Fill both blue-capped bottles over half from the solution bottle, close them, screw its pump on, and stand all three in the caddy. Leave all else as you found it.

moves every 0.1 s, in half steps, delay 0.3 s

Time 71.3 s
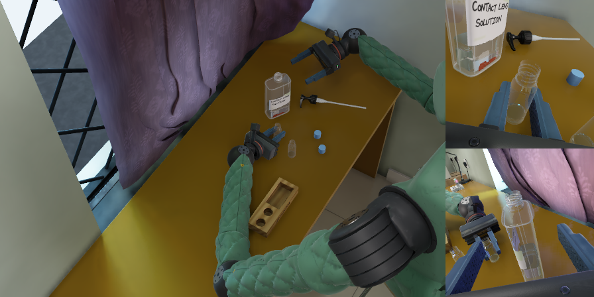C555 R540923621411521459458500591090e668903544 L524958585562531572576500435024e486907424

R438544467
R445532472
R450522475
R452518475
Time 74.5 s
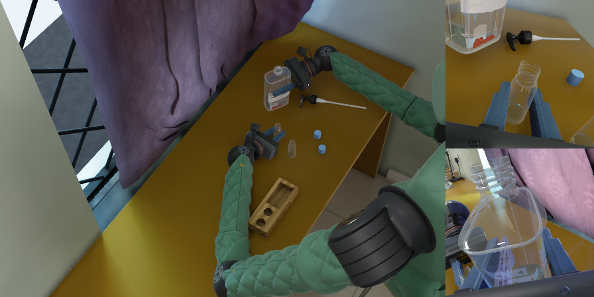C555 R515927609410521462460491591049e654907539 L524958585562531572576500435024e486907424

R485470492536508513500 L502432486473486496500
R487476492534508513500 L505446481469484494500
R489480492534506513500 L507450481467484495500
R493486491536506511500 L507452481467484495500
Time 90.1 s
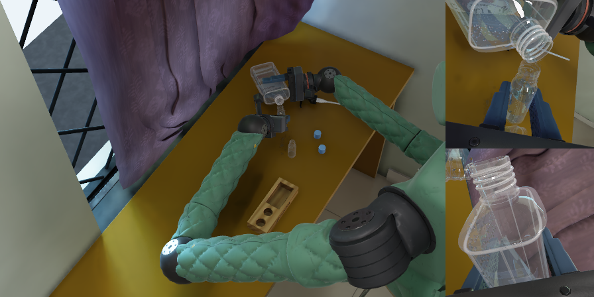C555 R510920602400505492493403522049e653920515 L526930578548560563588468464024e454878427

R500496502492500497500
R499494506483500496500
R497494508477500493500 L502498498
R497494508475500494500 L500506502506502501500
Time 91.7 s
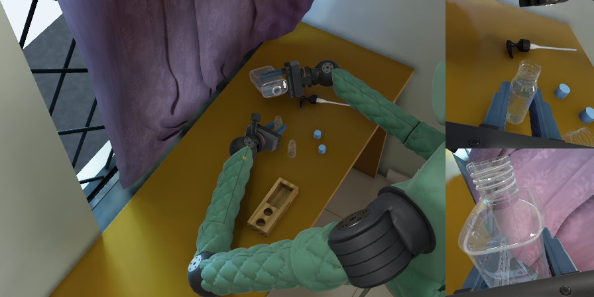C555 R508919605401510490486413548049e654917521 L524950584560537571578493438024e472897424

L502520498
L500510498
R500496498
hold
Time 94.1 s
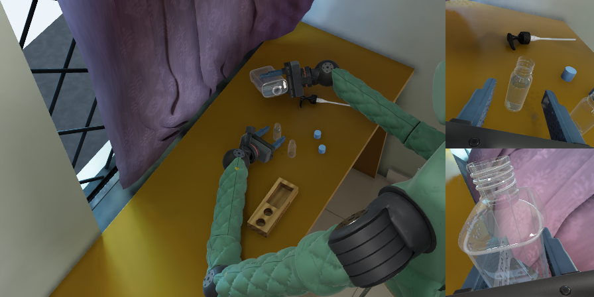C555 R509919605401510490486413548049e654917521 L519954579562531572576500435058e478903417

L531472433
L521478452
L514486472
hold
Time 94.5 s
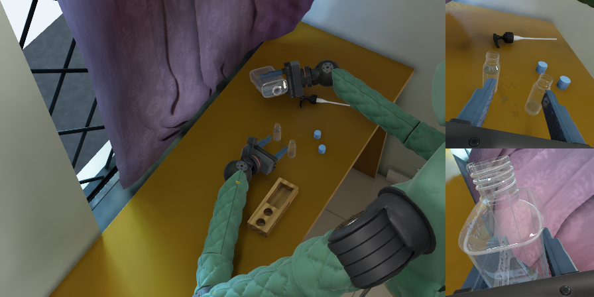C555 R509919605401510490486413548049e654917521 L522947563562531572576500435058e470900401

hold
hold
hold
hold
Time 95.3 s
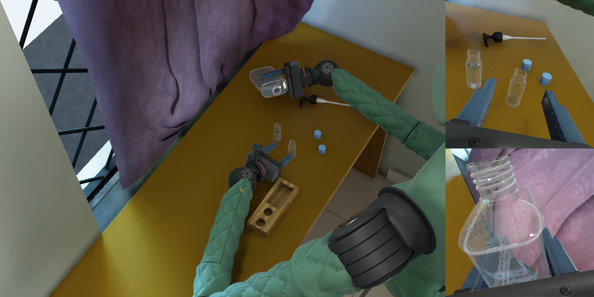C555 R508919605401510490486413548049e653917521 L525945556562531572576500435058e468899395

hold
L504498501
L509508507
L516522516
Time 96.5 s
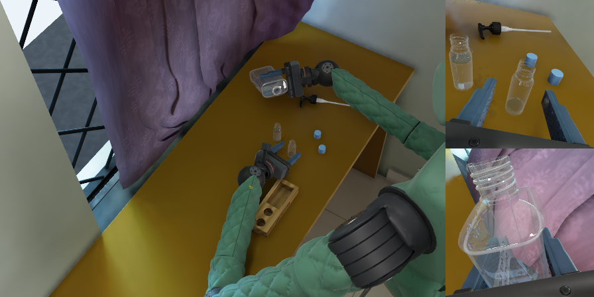C555 R508919605401510490486413548049e653917521 L532956565562531572575500434058e478906405

hold
L502496498500500500460
L500496498500500500460
L500496498500500500460
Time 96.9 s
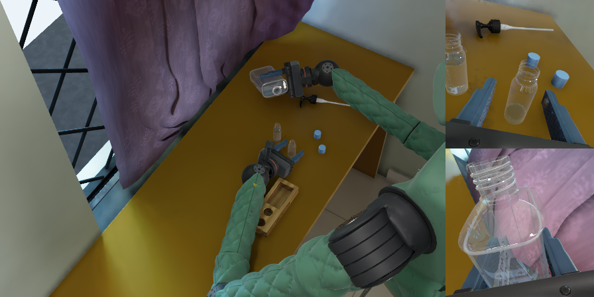C555 R508919605401510490486413548049e653917521 L535958568562531572576501435058e480907408

L500498498500500500460
L502498498500500500473
hold
hold
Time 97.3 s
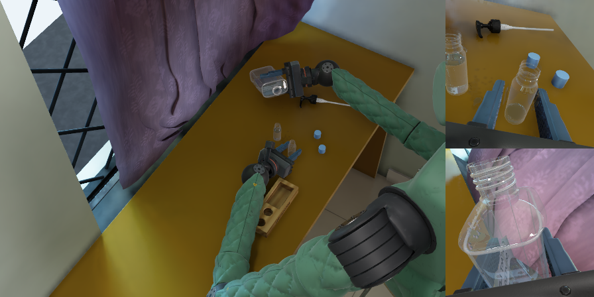C555 R509919605401510490486413548049e654917521 L535958568562531572576500435027e480907408

hold
L500478500
L498458502496498501500
R501496496508500503500 L493438509488494500500
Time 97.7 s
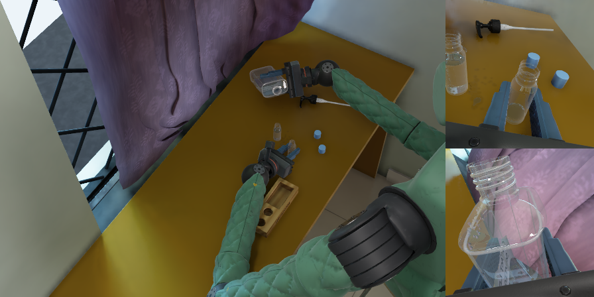C555 R509919605401510490486413548049e653917521 L535958568562531572576500435024e480907408

R503498493517500504500 L488432514479490497500e412420547
R503498492521500505500 L485434518473486496500
R503496492523500507500 L481446519471484496500
R503494492521500507500 L481452521469484494500
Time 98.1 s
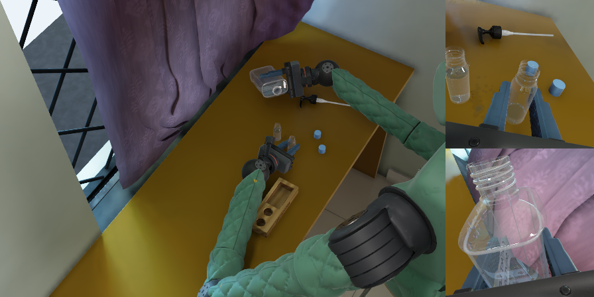C555 R509919605401510490487412546049e653917521 L534952569561534572577498436024e473901410

R503492492519500505500 L483452521469484494500
R503490492517500506500 L485452520467484495500e480458545
R503488493515500506500 L486456518469484496500
R503488493515500504500 L486462516475486498500
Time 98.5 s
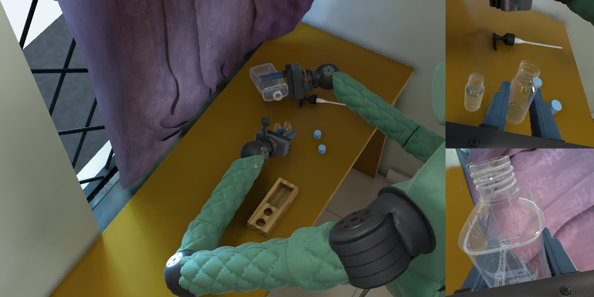C555 R509920603401507492490406533049e653919518 L530941573554546570583483447024e455882421

R503488495515500504500 L490474512484490498500
R503490495515500504500 L496486503
R501490496513500504500
R501492496508500503500 L502496498500500500500
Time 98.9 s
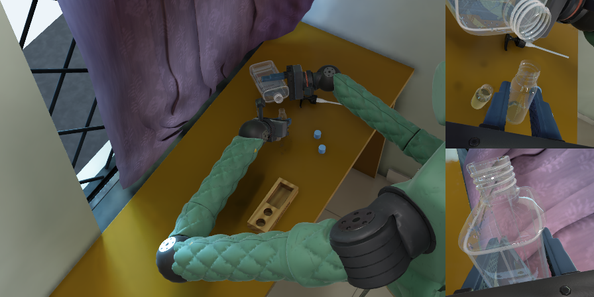C555 R509918602400505492494403522049e653920515 L527932577548559565587471461024e452875427

hold
hold
L502498498
hold
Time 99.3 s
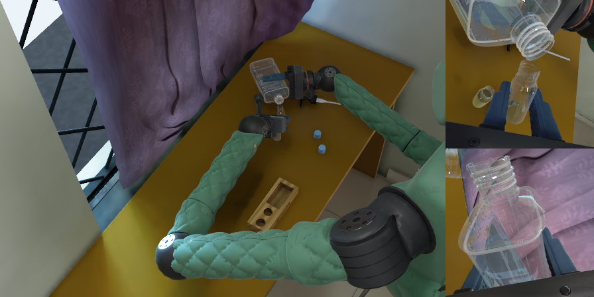C555 R509917602400503493496401514049e652920514 L526930578548561564588469464024e452874428

hold
hold
hold
L504498497
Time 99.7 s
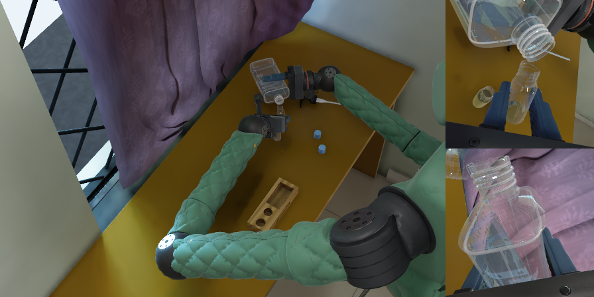C555 R509917602400503493496401513049e652920514 L526931578548561564588469464024e452874428

hold
hold
hold
R502494498502500502500
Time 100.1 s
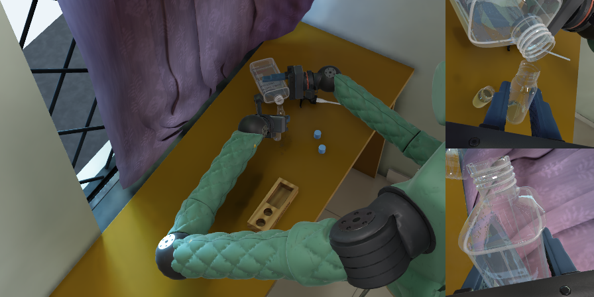C555 R509917602400503493496401513049e652920514 L526931578548561564588469464024e452875428

R502494498504500501500
R502494498506500501500
R502494498506500501500
R500492498506500501500
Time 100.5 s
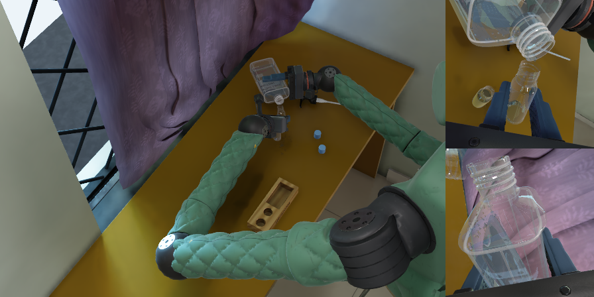C555 R509917602400503493496401513049e652920514 L526931578548561564588469464024e452875428

R500492498506500501500
R502492498507500503500
R501494496507500503500
R501494496506500501500
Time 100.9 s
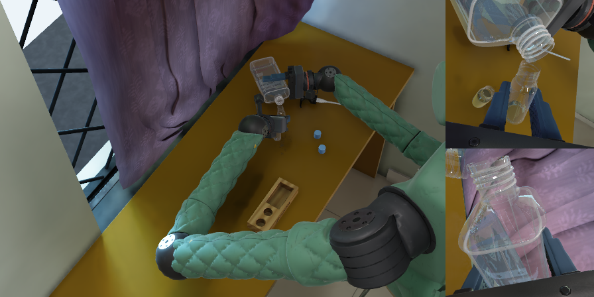C555 R509916602400502493497400509049e652921514 L526931578548561564588469464024e452875428

R502492498506500501500
R502492498507500503500
R502494498507500503500
R502494498506500501500
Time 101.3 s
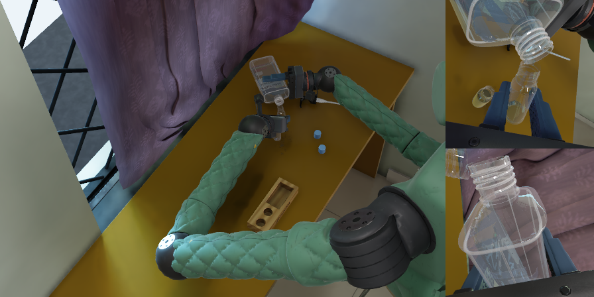C555 R509916601400501493498400505049e652921513 L526931578548561564588469464024e452875428

R502492498506500501500
hold
R502494498504500501500
R504494497504500501500
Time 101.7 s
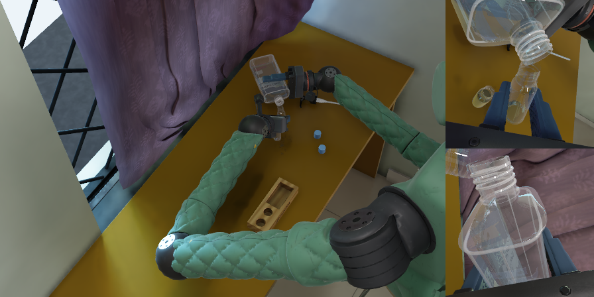C555 R509915601400500493500400501049e651921513 L526931578548561564588469464024e452875428

R504494497504500501500
R502494498504500501500
hold
R502496498502500502500
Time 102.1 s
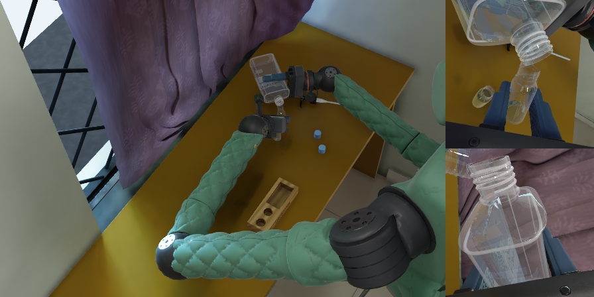C555 R509915601400500493501400498049e651921512 L526931578548561564588469464024e452875428

hold
hold
R502496498502500500500
hold
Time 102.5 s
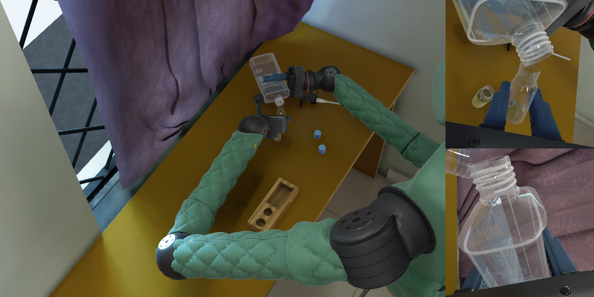C555 R509914601400499493501400496049e651921512 L526931578548561564588469464024e452875428

hold
hold
hold
hold
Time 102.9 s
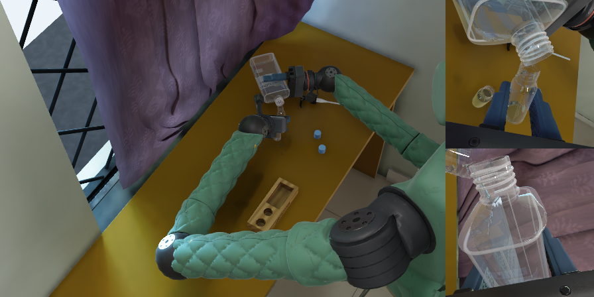C555 R510914601400499493501400495049e651921512 L526931578548561564588469464024e452875428

hold
hold
hold
hold
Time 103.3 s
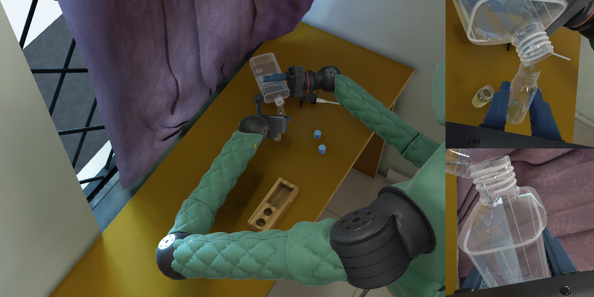C555 R510914601400499493501400495049e651921512 L526931578548561564588469464024e452875428

R502498498
hold
hold
hold
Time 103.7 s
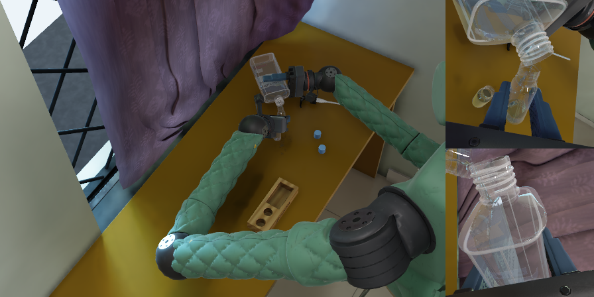C555 R510914601400499493501400495049e651921512 L526931578548561564588469464024e452875428

hold
hold
hold
hold
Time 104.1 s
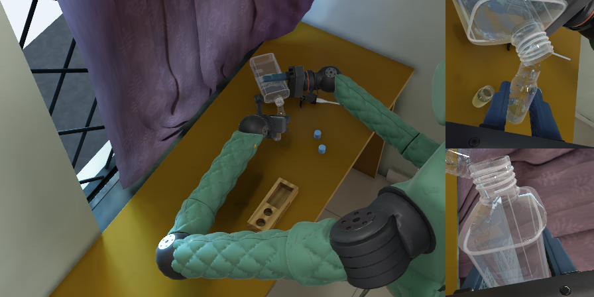C555 R509914601400499493501400496049e651921512 L526931578548561564588469464024e452875428

hold
hold
hold
hold
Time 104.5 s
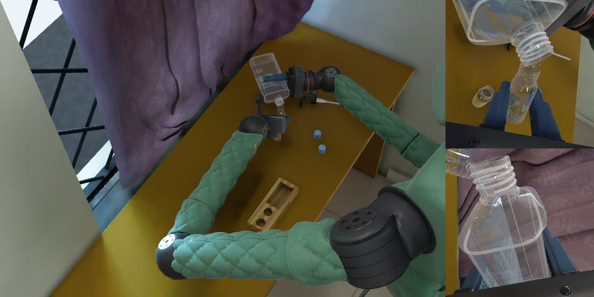C555 R509914601400499493501400496049e651921512 L526931578548561564588469464024e452875428

hold
hold
hold
hold
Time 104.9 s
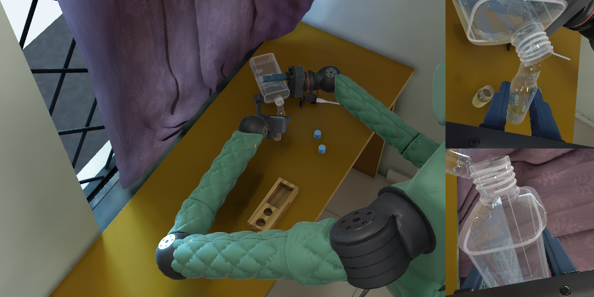C555 R509914601400499493501400496049e651921512 L526931578548561564588469464024e452875428

hold
hold
hold
hold
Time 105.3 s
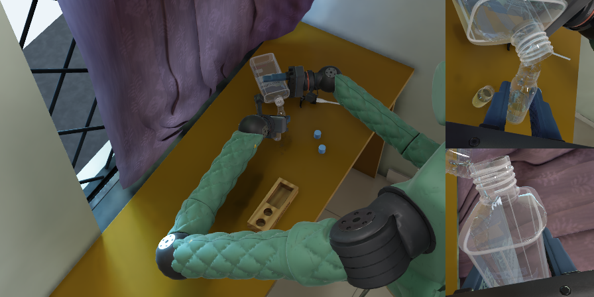C555 R509914601400499493501400496049e651921512 L526931578548561564588469464024e452875428

hold
R504498497
hold
hold
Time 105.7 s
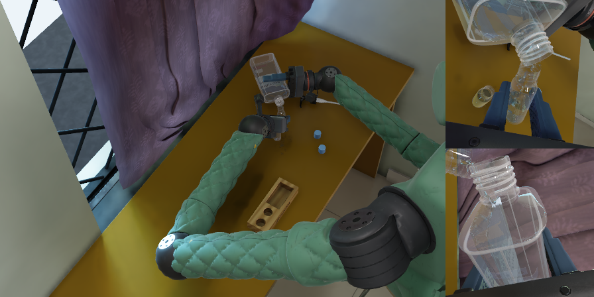C555 R509914601400499493501400496049e651921512 L526931578548561564588469464024e452875428

hold
hold
hold
R503496495504500501500
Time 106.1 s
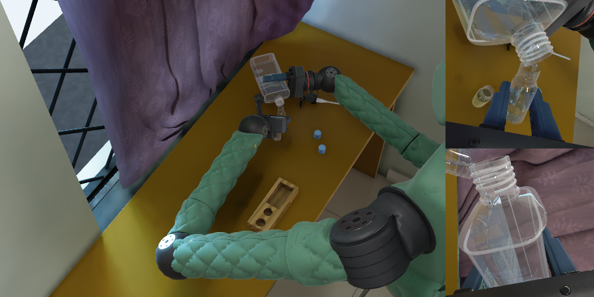C555 R510914601400499493501400496049e651921512 L526931578548561564588469464024e452875428

hold
hold
R502498498
hold
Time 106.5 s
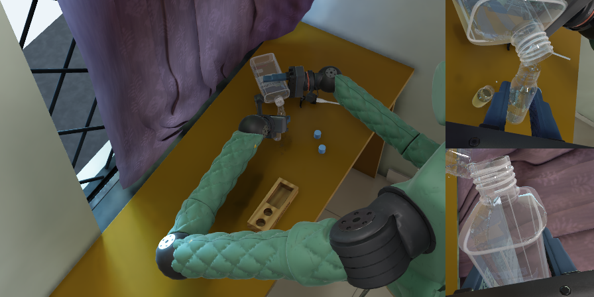C555 R510914601400499493501400495049e651921512 L526931578548561564588469464024e452875428

hold
hold
hold
hold
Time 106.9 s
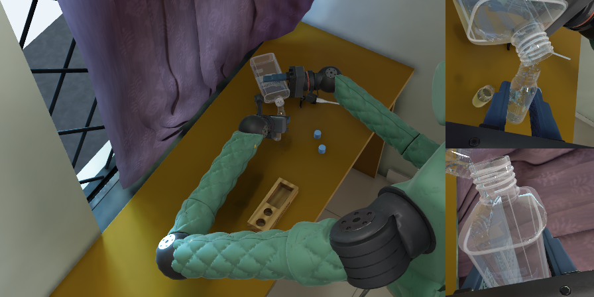C555 R510914601400499493501400495049e651921511 L526931578548561564588469464024e452875428

hold
hold
hold
hold
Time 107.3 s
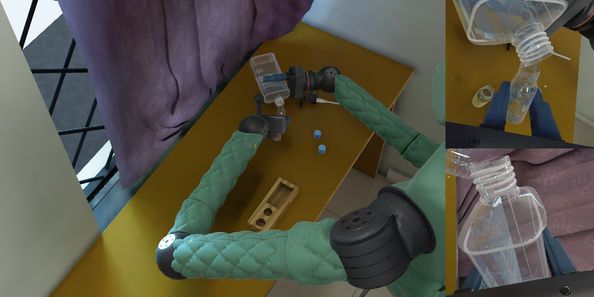C555 R510914601400499493501400495049e651921511 L526931578548561564588469464024e452875428

hold
hold
hold
hold
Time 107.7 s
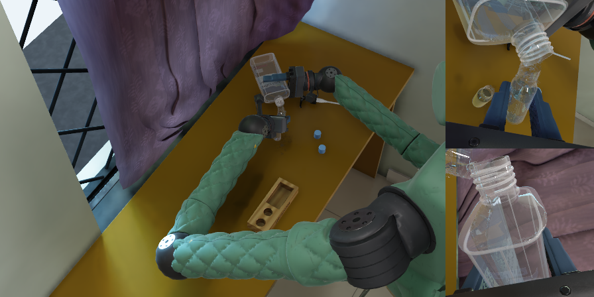C555 R510914601400499493501400495049e651921511 L526931578548561564588469464024e452875428

R504500497498498498500
R504504497492498497500
R502510500485500496500
R502514500479500495500 L500496498
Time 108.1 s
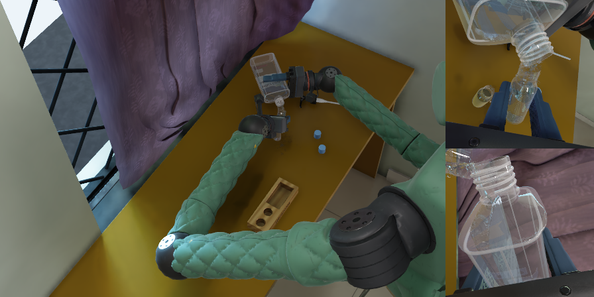C555 R510914601400499493501400495049e651921511 L526931578548561564588469464024e452875428

R502514500477500493500
R502512500477498493500
R502508500483498494500
R502504500487500496500
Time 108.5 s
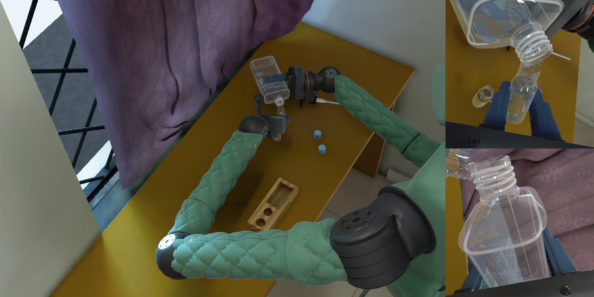C555 R510917601400501493498400506049e652921512 L526931578548561564588469464024e452875428

hold
hold
hold
hold
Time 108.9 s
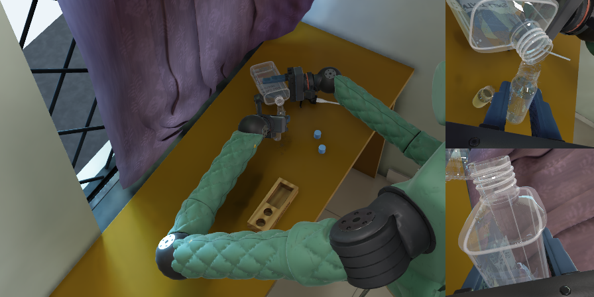C555 R510920601400505492494402520049e653920514 L526931578548561564588469464024e452875428

hold
hold
hold
L502496498
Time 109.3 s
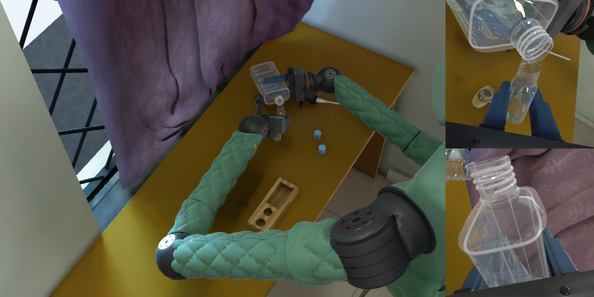C555 R510920601400505492494402521049e653920514 L526931578548561564588469464024e452875428

hold
hold
hold
hold
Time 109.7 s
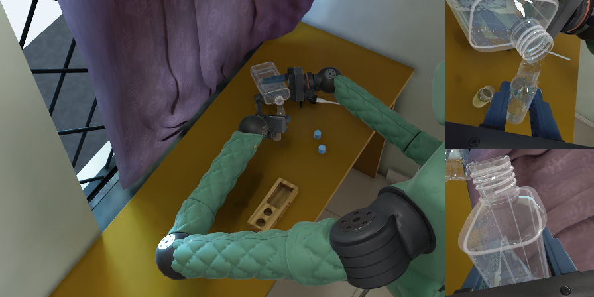C555 R510920601400505492494402521049e653920514 L526931578548561564588469464024e452875428

hold
R500496500494500499500
R499494504485500496500
R499492508477500493500
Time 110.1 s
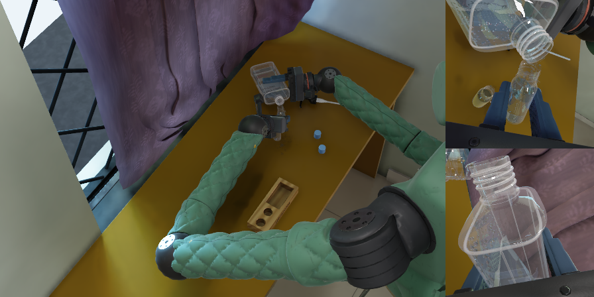C555 R510919601400505492494402521049e653920514 L526931578548561564588469464024e452875428

R497490510470500490500 L504498497
R497490510466500491500 L505506495504502501500
R497490510464500491500 L509516491510506503500
R497492510464498489500 L514530482518510501500
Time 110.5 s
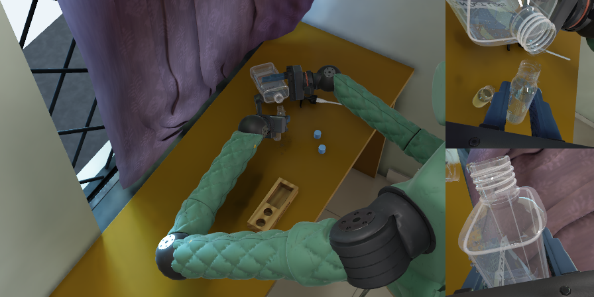C555 R509919602401507492491405530049e653919516 L526931578548561564588469464024e452875428

R497494510466496487500 L517538477527514502500
R497498508466494487500 L519546475531516504500
R497502507468492487500e485472549 L521548477531516504500
R499508506470490486500 L523548476529514504500e550566468
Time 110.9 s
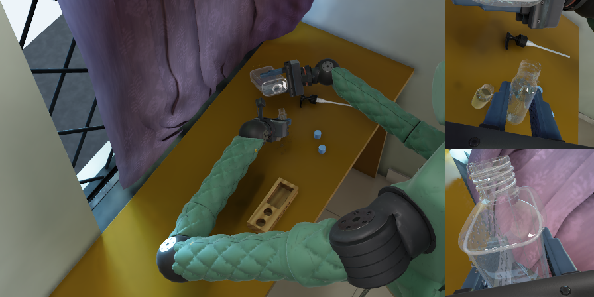C555 R508918605401512489484417554049e654917522 L527934576550557566587473458024e453876426

R499510504471488484500 L521544477529514504500e574594453
R498514500473484484500 L521540477527514504500
R498514500473482484500 L517536479525514504500
R500518500471480484500 L514534484521510503500
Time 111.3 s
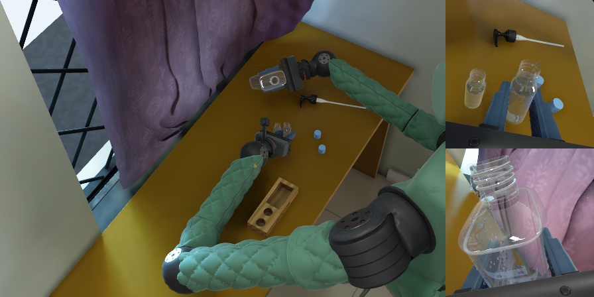C555 R508919607404518480473435571049e653912531 L531945572556544571582485444024e457884420

R500520500473480484500 L506528489514506502500
R498518500473480484500 L505524493
R498518500473482482500 L501522496
R498518500471482482500 L502514498
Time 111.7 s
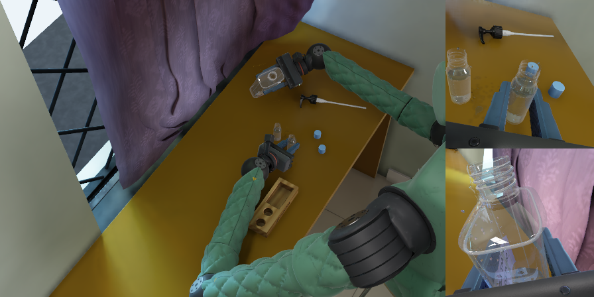C555 R507923607410523464457455578049e649906539 L534953568562533572576498436024e473901410

R500516500473480484500
R500514498474480486500 L502498498
R500516500478484485500
R500522500482488488500
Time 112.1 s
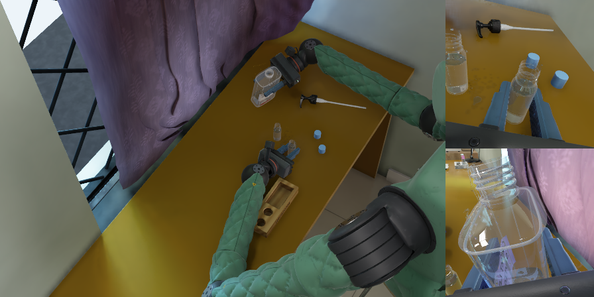C555 R507928608419524447442477578049e640900547 L535958567562531572576500435024e478905408

R502526498489492492500
R501530496
R502526498
R502518498500500500500
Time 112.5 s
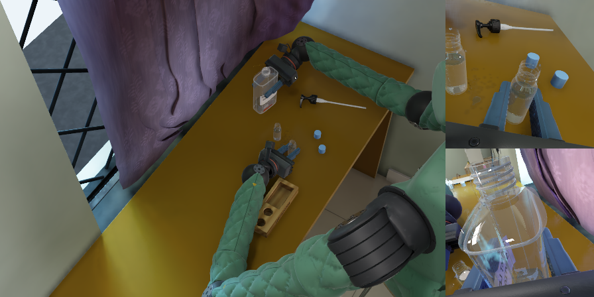C555 R507933608428522434432496573049e630893552 L535958567562531572576500435024e478905408

hold
hold
R499498496500500500537
hold
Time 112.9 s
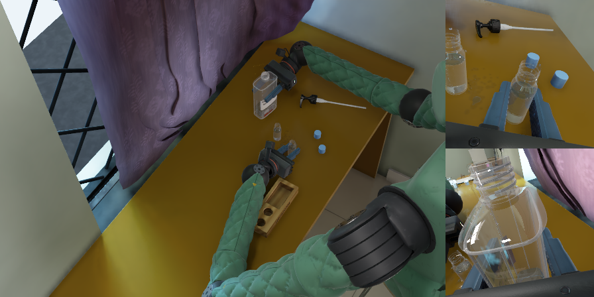C555 R507939608430521432431500572049e625892552 L535958567562531572576500435024e478905408

hold
hold
R504496499
R513490508
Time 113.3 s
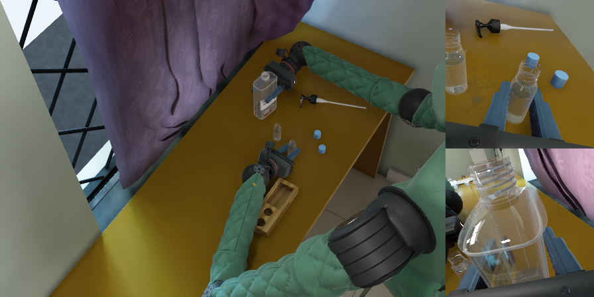C555 R506939608430521432430500572066e625892553 L535958567562531572576500435024e478905408

R525484521
R544474538
R560468554500500500462
R575464556504498497500
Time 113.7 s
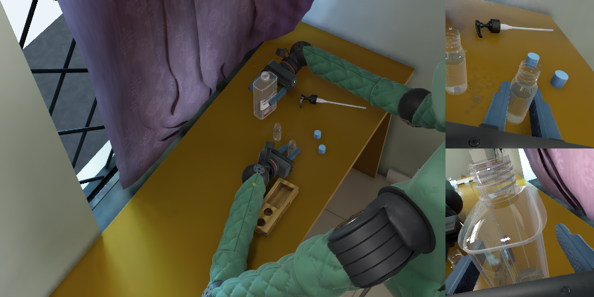C555 R507939609430521432431500572086e625891553 L535958567562531572576500435024e478905408

R577466543509496493500e536470537
R566478507516496487500e559492520
R547494465521494481500
R535504436527494478500
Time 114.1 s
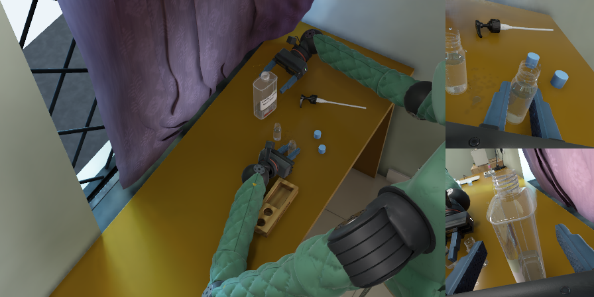C555 R516934618430521432431500572086e631888558 L535958567562531572576500435024e478905408

R530506431527494478500
R528508427527492476500
R526508429527492476500
R528506431529492478500
